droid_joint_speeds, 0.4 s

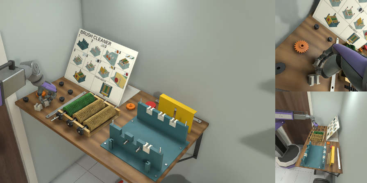R joints -27 77 147 -16 -60 44, 655 284 28, -25 5 -97, 95 -18 -25, 20, tips 15 29 123, 24 64 123, 7 64 123, -9 32 78, -18 32 70. Torso joints 688. Base. Camera -12 -762 955, 66 47 -59, 61 -79 5

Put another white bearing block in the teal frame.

[0.01, 0.05, -0.010, 0.01, -0.04, -0.02, 0.99, 0.004, 0.041, -0.018, -0.005, -0.025, -0.007, -0.002, -0.021, -0.011, 0.000, -0.003, -0.012, 0.006, -0.004, -0.013, 0.000, 0.000, 0.000, 0.000]
